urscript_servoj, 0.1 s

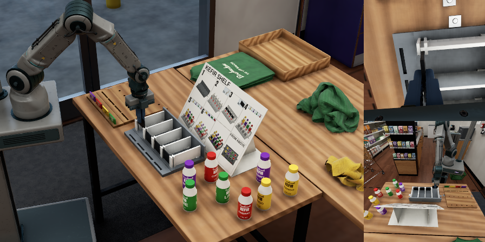R joints 35 38 29 119 -34 32 -88, 490 -86 80, 0 0 -100, 96 29 0, 4. Torso joints 567. Base. Camera 174 -2008 1438, 20 79 -58, 97 -25 0
servoj([0.6094, 0.6591, 0.5055, 2.0704, -0.5960, 0.5567, -1.5375])
rq_move(246)
set_torso([0.567])
set_base([0.000, 0.000, 0.0000])

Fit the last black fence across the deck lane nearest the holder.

servoj([0.5734, 0.7059, 0.4596, 2.0696, -0.6348, 0.5064, -1.5041])
rq_move(255)
